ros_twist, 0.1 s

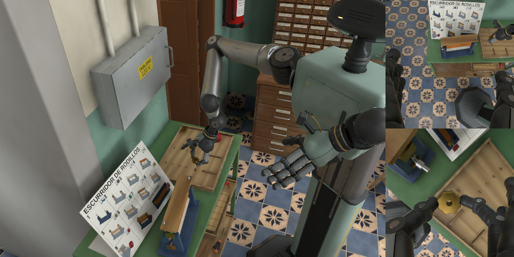R 373 -399 195, 34 -20 -92, -6 -98 19, 28, tips 0 -25 145, 23 80 144, 0 21 146, -23 78 145. L 415 89 621, 40 -62 -68, -85 -53 -2, 126, tips 0 76 145, 23 -74 147, 0 -74 147, -23 -74 147. Base. Camera 890 467 1195, -39 -67 -63, -85 53 -3

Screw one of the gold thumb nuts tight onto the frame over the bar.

right_twist: {linear: {x: 0.141, y: 0.152, z: 0.101}, angular: {x: 0.27, y: 0.29, z: 0.85}}
right_gripper: {position: 0.013}
right_thumb: {thumb_x: 0.000, thumb_y: 0.000, thumb_z: 0.000}
right_index: {index_x: 0.000, index_y: 0.000, index_z: 0.000}
right_middle: {middle_x: 0.000, middle_y: 0.000, middle_z: 0.000}
right_ring: {ring_x: 0.000, ring_y: 0.000, ring_z: 0.000}
left_twist: {linear: {x: 0.002, y: 0.003, z: -0.001}, angular: {x: 0.00, y: 0.00, z: 0.00}}
left_gripper: {position: 0.126}
left_thumb: {thumb_x: 0.000, thumb_y: 0.000, thumb_z: 0.000}
left_index: {index_x: 0.000, index_y: 0.000, index_z: 0.000}
left_middle: {middle_x: 0.000, middle_y: 0.000, middle_z: 0.000}
left_ring: {ring_x: 0.000, ring_y: 0.000, ring_z: 0.000}
cmd_vel: {linear: {x: 0.000, y: 0.000}, angular: {z: 0.00}}
